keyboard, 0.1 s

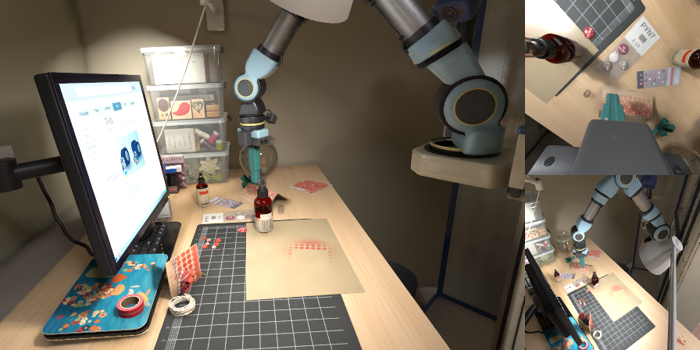R -32 290 852, 1 100 1, -70 0 71, 0. Camera 387, -1 31 95, 100 5 0

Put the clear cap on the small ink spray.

> d5 f3 s2
